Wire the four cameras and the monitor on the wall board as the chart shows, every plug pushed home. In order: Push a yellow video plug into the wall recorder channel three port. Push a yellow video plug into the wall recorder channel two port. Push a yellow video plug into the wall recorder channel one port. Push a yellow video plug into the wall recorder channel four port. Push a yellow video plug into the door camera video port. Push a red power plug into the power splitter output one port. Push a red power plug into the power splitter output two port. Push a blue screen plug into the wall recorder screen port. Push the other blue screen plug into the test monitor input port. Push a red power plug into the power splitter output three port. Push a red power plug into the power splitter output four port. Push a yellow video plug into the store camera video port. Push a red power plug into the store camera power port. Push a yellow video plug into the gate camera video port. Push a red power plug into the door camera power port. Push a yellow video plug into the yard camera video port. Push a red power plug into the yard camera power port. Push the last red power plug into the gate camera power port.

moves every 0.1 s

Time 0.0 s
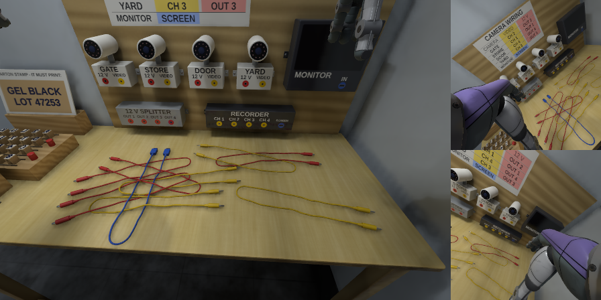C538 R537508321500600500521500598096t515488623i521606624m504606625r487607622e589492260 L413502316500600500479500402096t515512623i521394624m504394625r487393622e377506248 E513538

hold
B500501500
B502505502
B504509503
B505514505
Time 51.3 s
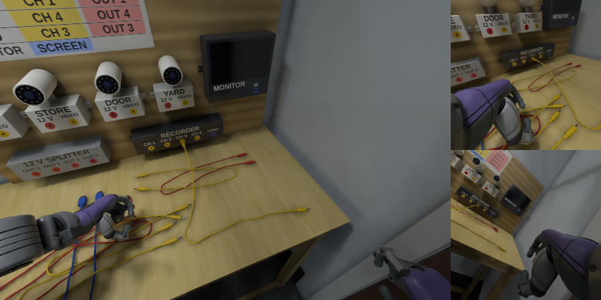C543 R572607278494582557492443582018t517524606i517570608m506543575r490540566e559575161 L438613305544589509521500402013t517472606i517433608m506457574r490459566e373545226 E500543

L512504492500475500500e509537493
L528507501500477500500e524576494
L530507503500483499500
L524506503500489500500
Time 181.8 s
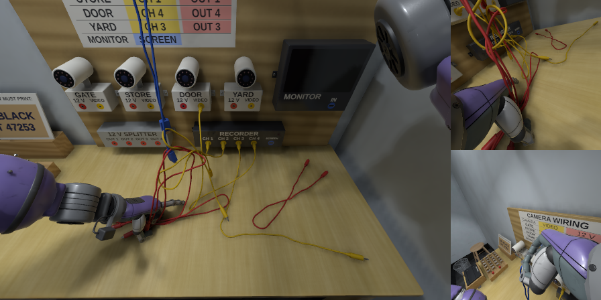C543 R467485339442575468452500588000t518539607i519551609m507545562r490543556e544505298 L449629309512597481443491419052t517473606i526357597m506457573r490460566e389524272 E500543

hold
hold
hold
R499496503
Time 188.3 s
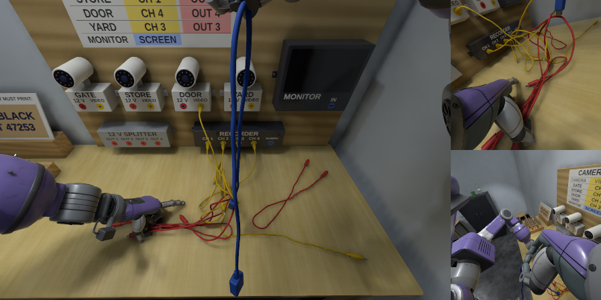C543 R499503287477571434414518548000t518538607i519551608m507545562r490543556e575525296 L449629309512597480443491419052t517473606i526357597m506457574r490460566e389524272 E500543

hold
hold
hold
hold
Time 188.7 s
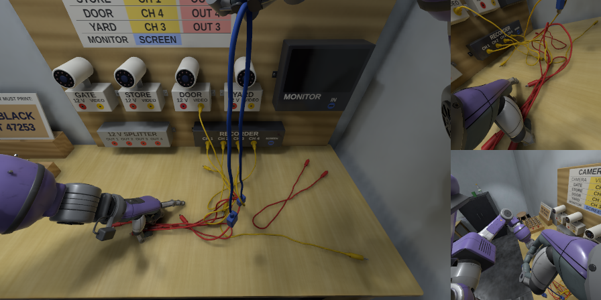C543 R500504287477571433414518548000t518538607i519551608m507545562r490543556e575526296 L449629309512597480443491419052t517473606i526357597m506457574r490460566e389524272 E500543

hold
hold
hold
hold
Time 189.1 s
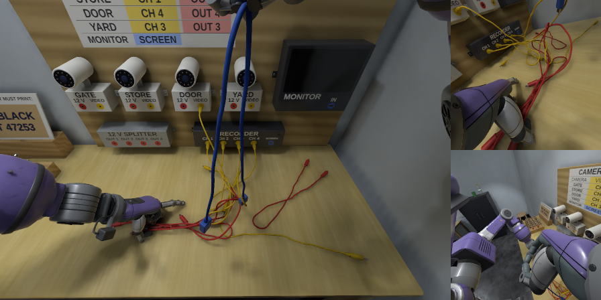C543 R500504287477571433414518548000t518538607i519551608m507545562r490543556e575526296 L449629309512597480443491419052t517473606i526357597m506457574r490460566e389524272 E500543

hold
hold
hold
hold
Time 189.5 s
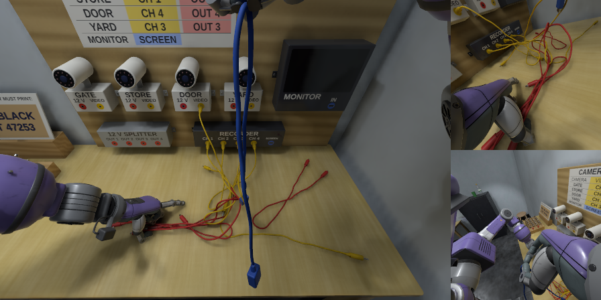C543 R500503287477571433414518548000t518538607i519551608m507545562r490543556e575526296 L449629309512597480443491419052t517473606i526357597m506457574r490460566e389524272 E500543

hold
hold
hold
hold
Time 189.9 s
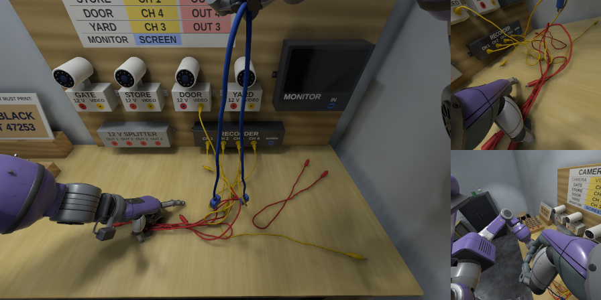C543 R500503287477571433414518548000t518538607i519551608m507545562r490543556e575526296 L449629309512597480443491419052t517473606i526357597m506457574r490460566e389524272 E500543

hold
hold
hold
hold
